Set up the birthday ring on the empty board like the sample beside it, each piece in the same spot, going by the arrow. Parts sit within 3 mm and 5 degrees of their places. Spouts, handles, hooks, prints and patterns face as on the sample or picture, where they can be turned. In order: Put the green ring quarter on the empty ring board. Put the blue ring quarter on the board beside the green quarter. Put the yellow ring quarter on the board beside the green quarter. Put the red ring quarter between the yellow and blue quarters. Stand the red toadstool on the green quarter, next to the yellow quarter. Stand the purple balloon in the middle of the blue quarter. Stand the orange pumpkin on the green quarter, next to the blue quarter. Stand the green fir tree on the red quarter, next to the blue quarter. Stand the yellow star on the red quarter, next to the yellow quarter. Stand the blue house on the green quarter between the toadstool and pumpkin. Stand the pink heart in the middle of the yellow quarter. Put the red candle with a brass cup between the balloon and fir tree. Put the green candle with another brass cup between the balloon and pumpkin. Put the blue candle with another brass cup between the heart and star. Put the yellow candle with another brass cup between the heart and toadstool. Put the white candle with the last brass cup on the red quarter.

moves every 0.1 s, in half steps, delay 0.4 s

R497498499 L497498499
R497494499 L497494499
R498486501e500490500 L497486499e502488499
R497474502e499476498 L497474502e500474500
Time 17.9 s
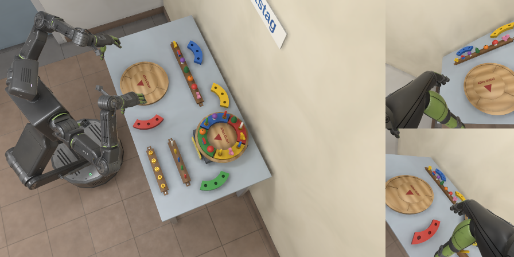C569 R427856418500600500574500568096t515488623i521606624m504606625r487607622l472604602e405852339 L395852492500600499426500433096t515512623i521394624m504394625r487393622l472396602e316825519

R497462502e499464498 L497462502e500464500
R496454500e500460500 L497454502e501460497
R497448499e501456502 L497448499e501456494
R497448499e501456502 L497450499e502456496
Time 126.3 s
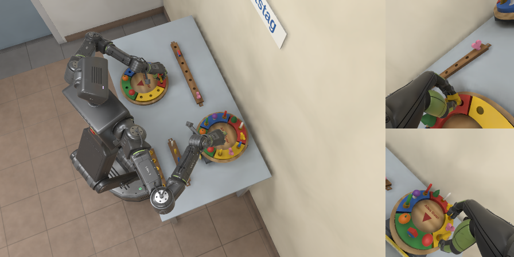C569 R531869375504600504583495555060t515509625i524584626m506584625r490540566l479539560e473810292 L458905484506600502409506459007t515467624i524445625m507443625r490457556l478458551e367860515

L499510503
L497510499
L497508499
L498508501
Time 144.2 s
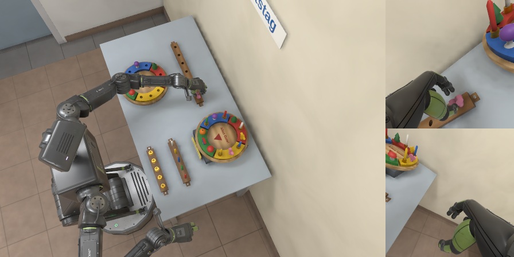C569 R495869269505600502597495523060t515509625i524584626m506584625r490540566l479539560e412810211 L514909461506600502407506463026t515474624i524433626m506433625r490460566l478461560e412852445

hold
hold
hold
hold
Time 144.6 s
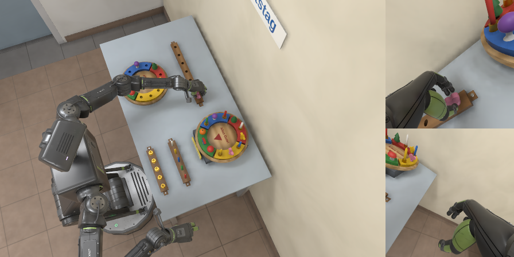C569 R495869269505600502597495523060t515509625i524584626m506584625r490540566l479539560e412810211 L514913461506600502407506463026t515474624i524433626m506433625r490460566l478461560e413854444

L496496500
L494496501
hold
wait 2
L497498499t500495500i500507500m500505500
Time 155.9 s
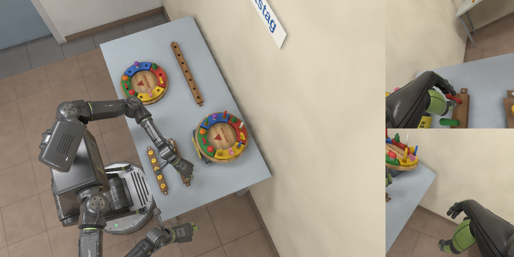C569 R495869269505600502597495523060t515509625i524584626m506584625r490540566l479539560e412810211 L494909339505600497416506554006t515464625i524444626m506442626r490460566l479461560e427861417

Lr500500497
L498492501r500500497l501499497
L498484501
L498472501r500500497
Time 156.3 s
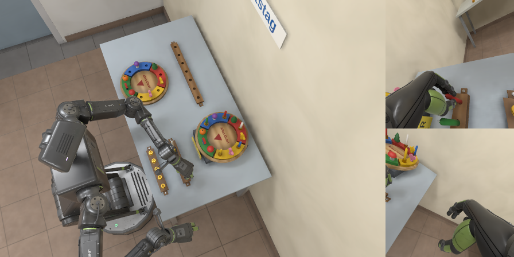C569 R495869269505600502597495523060t515509625i524584626m506584625r490540566l479539560e412810211 L494909339505600497416506554003t515463624i524445625m506443625r490460565l478461559e427861417

L497464502r500500497l500500498
L494452499
L489440497r500499497l500500498e511470507
L470432490e512466509
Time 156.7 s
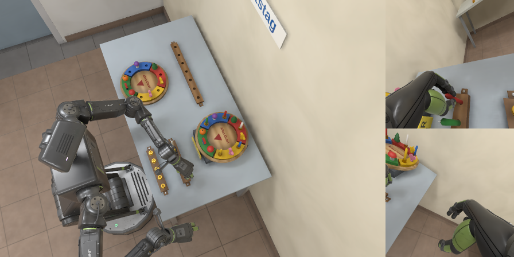C569 R495869269505600502597495523060t515509625i524584626m506584625r490540566l479539560e412810211 L495908339505600497416506554003t515462624i524446625m506443625r490460561l479460555e427861417

L445430480
L423442470t501489496r499499499l500499499
L410460464
L407486464
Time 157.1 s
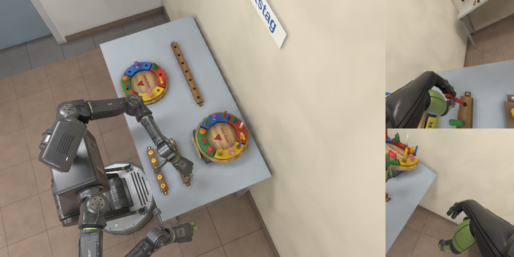C569 R495869269505600502597495523060t515509625i524584626m506584625r490540566l479539560e412810211 L494898339505600497416506554003t515462624i524446625m506443625r490460558l479460553e429856418

L416512467r500498499l500499499
L439530477
L463540485
L480542494e491520496
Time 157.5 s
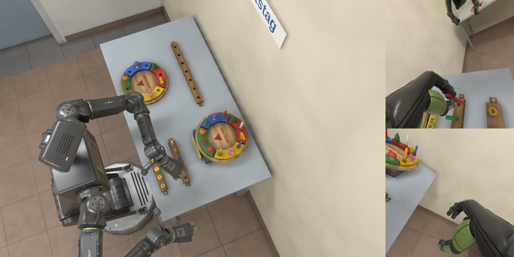C569 R495869269505600502597495523060t515509625i524584626m506584625r490540566l479539560e412810211 L479886333506600497416506554002t515462624i524446625m506443625r490458557l478459552e430853419

L492536498e493514500
L496528500
L497520502
L498512501
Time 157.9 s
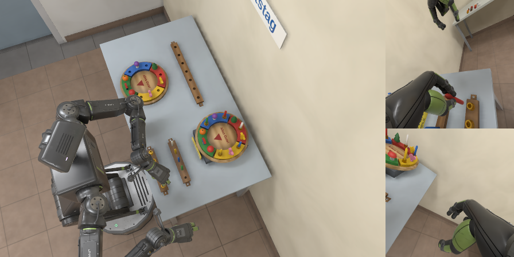C569 R495869269505600502597495523060t515509625i524584626m506584625r490540566l479539560e412810211 L465892327505600497416506554002t515462624i524446625m506443625r490457556l478458551e428859417

hold
hold
hold
L498498501
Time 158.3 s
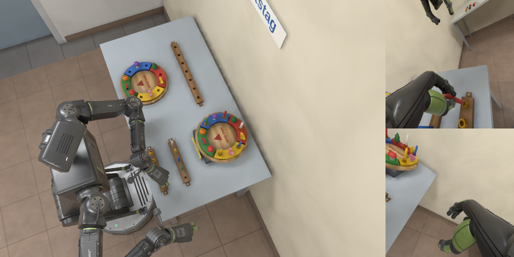C569 R495869269505600502597495523060t515509625i524584626m506584625r490540566l479539560e412810211 L464898327505600497416506554002t515462624i524446625m506443625r490457556l478458551e427862417

L498502501501500497500
L498506501
L497508502
L497508502502500499500
L497510502
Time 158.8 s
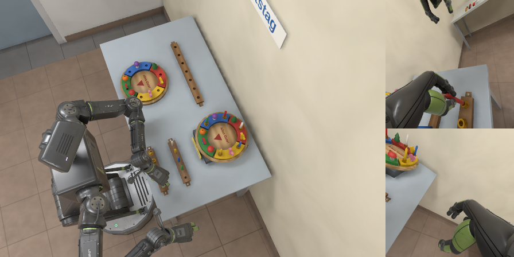C569 R495869269505600502597495523060t515509625i524584626m506584625r490540566l479539560e412810211 L464899327505600497416506554002t515462624i524446625m506443625r490457556l478458551e426863417

L498510501
L498510501
L498510501
L497512502
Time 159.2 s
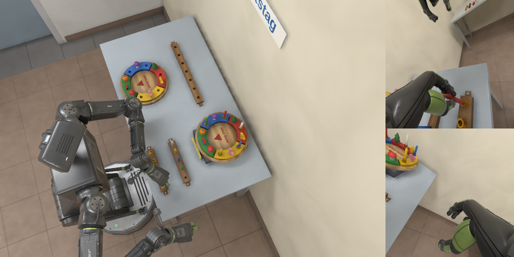C569 R495869269505600502597495523060t515509625i524584626m506584625r490540566l479539560e412810211 L464902327506600498416507554002t515462624i524446625m506443625r490457556l478458551e426863417

L497514502
L497514502
L498512501
hold
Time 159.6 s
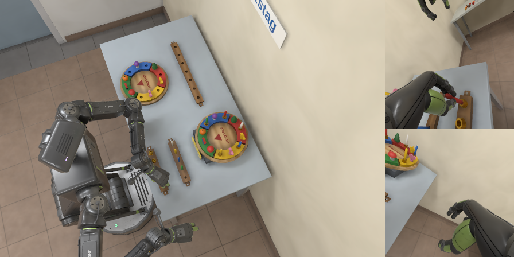C569 R495869269505600502597495523060t515509625i524584626m506584625r490540566l479539560e412810211 L465903327507600498416507554002t515462624i524446625m506443625r490457556l478458551e425865417

L498506504
L498506504
hold
L498502501
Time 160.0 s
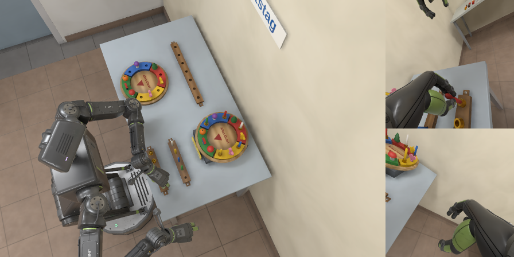C569 R495869269505600502597495523060t515509625i524584626m506584625r490540566l479539560e412810211 L464905327507600498416507554002t515462624i524446625m506443624r490457556l478458551e425866417

L499488503
L499474503
L498462501
L496454505
L496444517500498500500e513468513
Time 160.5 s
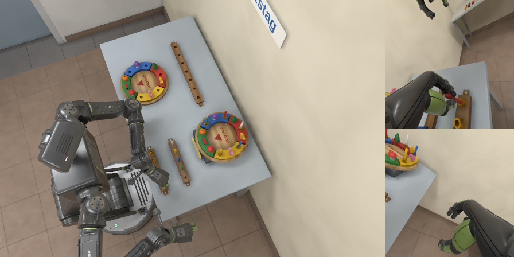C569 R495869269505600502597495523060t515509625i524584626m506584625r490540566l479539560e412810211 L464905327507600498416507554002t515462624i524446625m506443625r490457556l478458551e425866417

L498438539500496500500
L500440573500494500500
L501450600500492500500
L500462618500490500500t501489497i499505498m500507497
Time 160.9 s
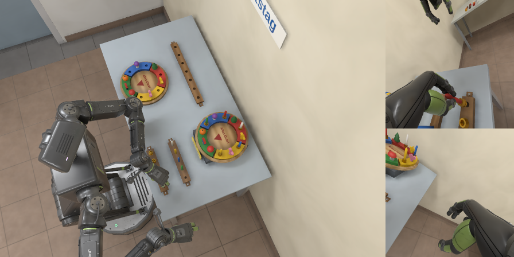C569 R495869269505600502597495523060t515509625i524584626m506584625r490540566l479539560e412810211 L464897328506600498416507554002t515462624i524446625m506443625r490457556l478458551e426863417

L499476623500490500500
L497486624500490500500e429476591
L496490627501488502500e420474587
L496492627501488502500e414474577
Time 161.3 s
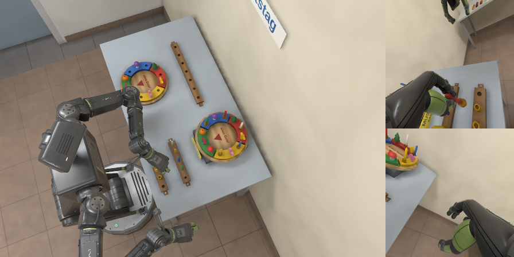C569 R495869269505600502597495523060t515509625i524584626m506584625r490540566l479539560e412810211 L465885345507600498413507550002t515462624i524446625m506443625r490457556l478458551e424856429

L493494626500490500500e407474567
L491496626500490500500e403472560
L488496625500490500500
L486494626500488500500
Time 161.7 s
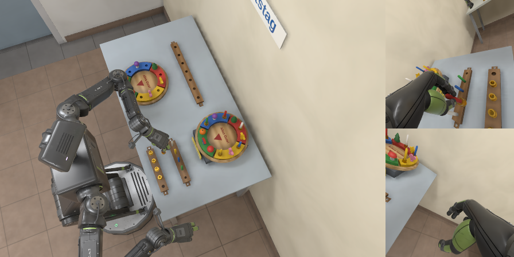C569 R495869269505600502597495523060t515509625i524584626m506584625r490540566l479539560e412810211 L465882372507600499410507542003t515462624i524446625m507443625r490457556l478458551e408851449

L482494626501488502500
L480494628500488500500
L478494624500490500500
L475494626500490500500
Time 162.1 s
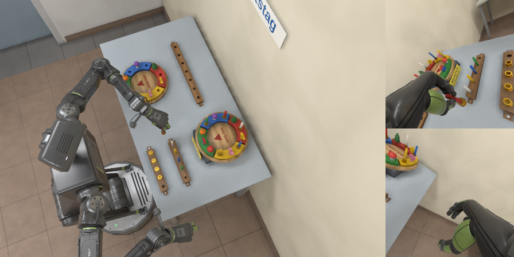C569 R495869269505600502597495523060t515509625i524584626m506584625r490540566l479539560e412810211 L464882400507600499407507535003t515462624i524446625m507443625r490457556l478458551e388845463

L471494624500488500500
L469494620500488500500
L467494622503490501500
L466496620503490501500
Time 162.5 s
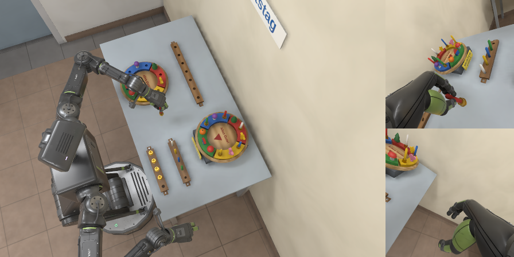C569 R495869269505600502597495523060t515509625i524584626m506584625r490540566l479539560e412810211 L460881428507600500404507527003t515462624i524446625m507443625r490457556l478458551e368838468

L463494619500488500500
L460494619500488500500
L457496621500490500500
L456498619500490500500
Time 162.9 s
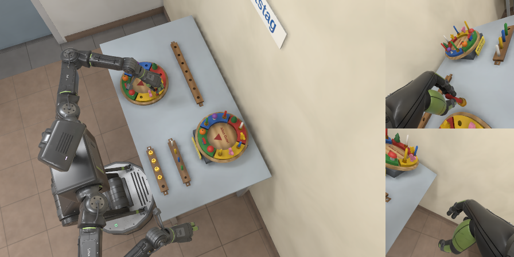C569 R495869269505600502597495523060t515509625i524584626m506584625r490540566l479539560e412810211 L454880455507600501402506519003t515462624i524446625m507443625r490457556l478458551e353833469

L455502617503488501500
L454508616503490501500
L458518606500490500500
L465528588500492500500
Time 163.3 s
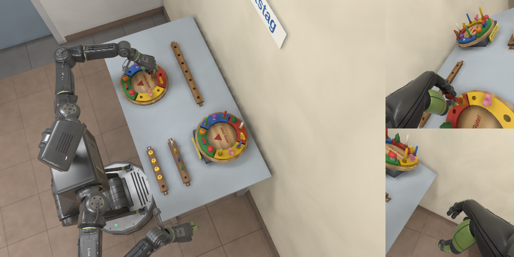C569 R495869269505600502597495523060t515509625i524584626m506584625r490540566l479539560e412810211 L445879481507600501401507511003t515462624i524446625m507443625r490457556l478458551e346830468

L473536566503494501500e517506504
L479540546503496501500
L488536526
L495534510500498500500
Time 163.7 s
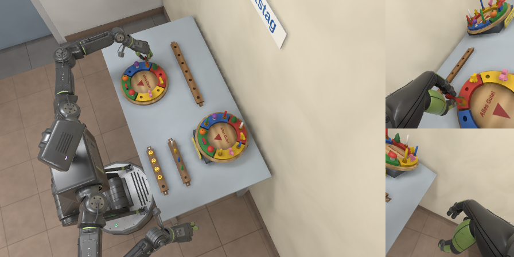C569 R495869269505600502597495523060t515509625i524584626m506584625r490540566l479539560e412810211 L436882505507600501400507503003t515462624i524446625m507443625r490457556l478458551e346830468

L499526503
L499522498
L499514498
hold
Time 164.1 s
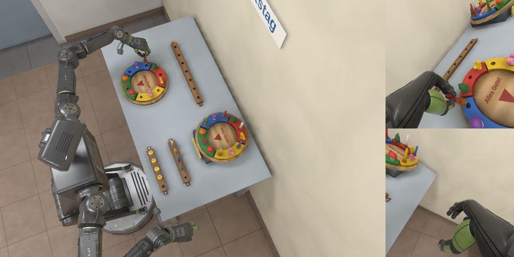C569 R495869269505600502597495523060t515509625i524584626m506584625r490540566l479539560e412810211 L432891514507600502400507500003t515462624i524446625m507443625r490457556l478458551e349832468

hold
hold
hold
hold
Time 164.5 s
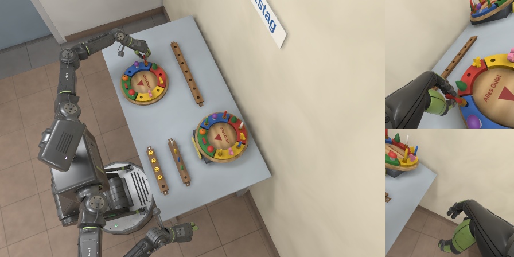C569 R495869269505600502597495523060t515509625i524584626m506584625r490540566l479539560e412810211 L432896514507600502400507500003t515462624i524446625m507443625r490457556l478458551e350834468

L501498497t502488496i499504499m499508497
hold
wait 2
L499496498
hold
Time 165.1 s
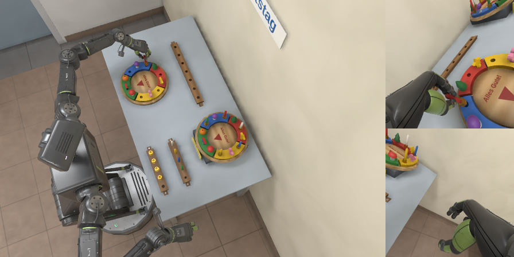C569 R495869269505600502597495523060t515509625i524584626m506584625r490540566l479539560e412810211 L433896514507600502400507500003t515462624i524445625m506443625r490457556l478458551e350834468

L499498498
L499502498501500502500
L499504498
L501506497
L499508498t500489496i498505498m500506497
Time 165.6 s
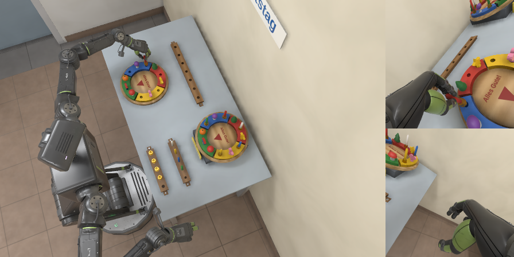C569 R495869269505600502597495523060t515509625i524584626m506584625r490540566l479539560e412810211 L433895514507600502400507500002t516462624i524445626m506444625r490457556l478458551e350834468

L499510498
L499510498
L499510498
L499508498
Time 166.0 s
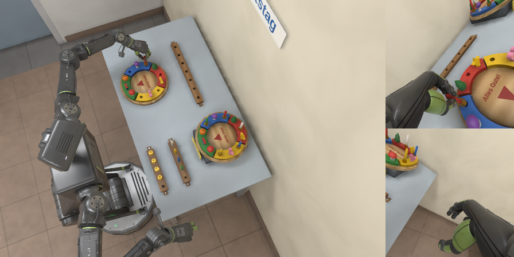C569 R495869269505600502597495523060t515509625i524584626m506584625r490540566l479539560e412810211 L433897514506600502400506500002t516462624i524445626m506444625r490457556l478458551e350834468

L499508498
L499506498
hold
Lt499489496
